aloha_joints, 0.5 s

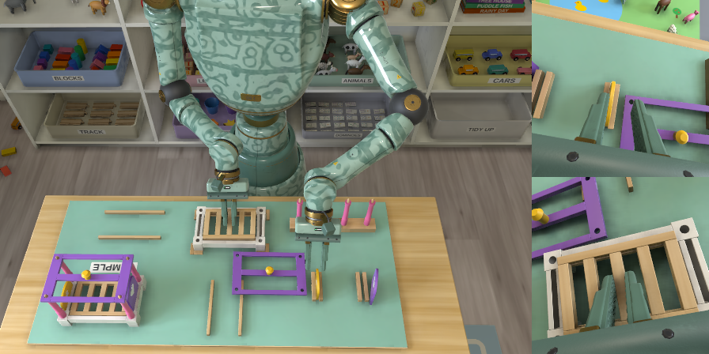R joints 16 2 -44 92 12 -82 -117, 461 -13 65, 57 10 -81, 14 -99 -2, 13. L joints 64 39 -89 86 46 -64 -88, 587 238 113, 59 6 -80, 10 -99 1, 27. Torso joints 383. Base. Camera 1188 224 1273, -59 -11 -80, -15 99 -2
[1.110, 0.686, -1.547, 1.505, 0.799, -1.112, -1.535, 0.25, 0.282, 0.041, -0.770, 1.607, 0.212, -1.431, -2.046, 0.11, 0.383, 0.000, 0.000, 0.000]

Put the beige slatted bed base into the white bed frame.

[1.110, 0.686, -1.547, 1.504, 0.800, -1.111, -1.536, 0.25, 0.287, 0.046, -0.782, 1.569, 0.197, -1.390, -2.041, 0.00, 0.383, 0.000, 0.000, 0.000]
